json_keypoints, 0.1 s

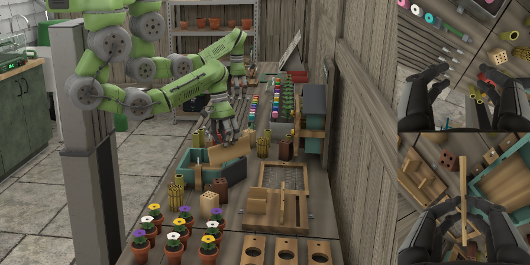R 418 -19 171, 18 -18 -97, -74 62 -25, 4, tips 18 -10 146, 18 11 146, -18 10 146, -18 -10 146. L 401 479 211, 0 0 -100, 47 -88 0, 56, tips 18 36 147, 18 -36 146, -18 -36 146, -18 36 146. Base. Camera 609 -1493 771, -18 92 -35, 98 18 -3
{"right": {"points": [396.5, 1.8, 287.0, 427.2, -26.8, 173.9, 409.0, -11.7, 167.8], "thumb": [18.4, -9.8, 146.2], "index": [18.4, 10.6, 146.2], "middle": [-18.4, 10.4, 146.0], "ring": [-18.4, -10.1, 145.7]}, "left": {"points": [400.9, 479.4, 331.4, 418.5, 445.6, 211.4, 383.0, 512.7, 211.3], "thumb": [18.4, 36.4, 146.7], "index": [18.4, -35.6, 146.5], "middle": [-18.4, -35.6, 146.5], "ring": [-18.4, 35.6, 146.5]}, "base": [0.0, 0.0, 0.000]}

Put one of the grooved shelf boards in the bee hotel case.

{"right": {"points": [353.0, 26.2, 284.6, 391.6, 7.5, 172.0, 373.8, 14.7, 166.5], "thumb": [18.4, 3.8, 139.9], "index": [18.4, -8.8, 136.7], "middle": [-18.4, -8.7, 136.7], "ring": [-18.4, 7.7, 137.6]}, "left": {"points": [400.7, 479.3, 331.3, 418.4, 445.6, 211.4, 383.1, 512.5, 211.2], "thumb": [18.4, 36.2, 146.7], "index": [18.4, -35.7, 146.7], "middle": [-18.4, -35.7, 146.7], "ring": [-18.4, 35.8, 146.7]}, "base": [0.1, 0.0, 0.000]}
